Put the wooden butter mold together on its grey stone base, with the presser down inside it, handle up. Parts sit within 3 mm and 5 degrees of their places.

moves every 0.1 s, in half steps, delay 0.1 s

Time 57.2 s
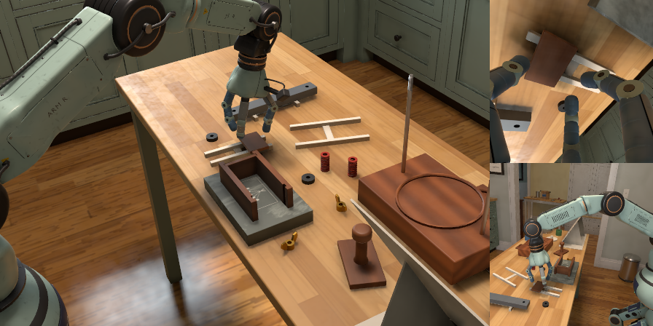C535 R485682543480598492410478463052t500441647i518510646m482511647e445592486

hold
R498514499
R498526499
R500532500
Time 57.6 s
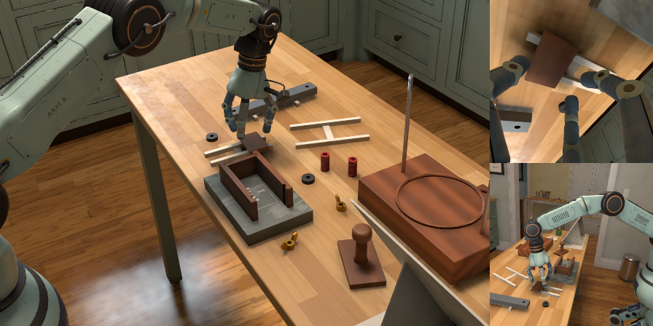C535 R485683543480598492410478463052t500441647i518510646m482511647e445592486

R500530500500502500500
R500526500
R499518502
R499510502
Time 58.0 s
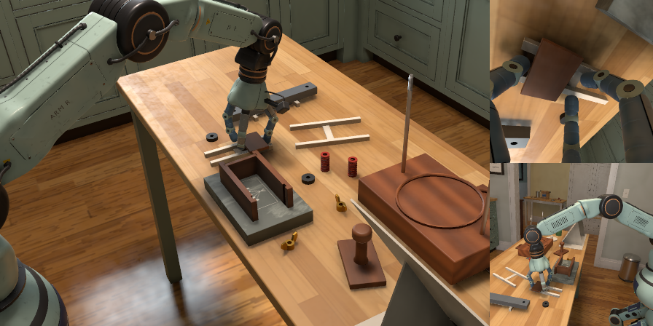C535 R485690543479598492409478464052t500441647i518510646m482511647e446595487

Rt500498500
Rt500496500
Rt500493500
Rt500508500i499500500m501499500
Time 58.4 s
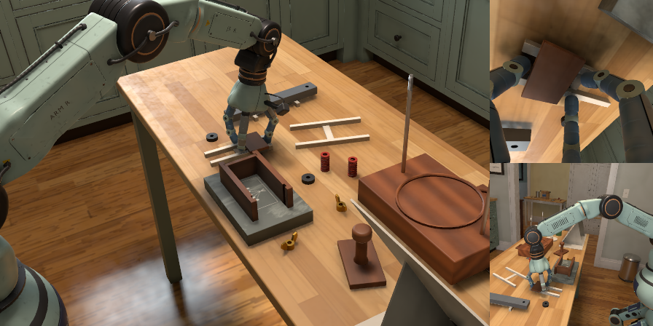C535 R485690543481598492409479464051t500441647i518510646m482511647e446595487

R500506500499498504500t500514500
hold
R500504500499500504500t500512500
Rt500503500i496497499m505497498
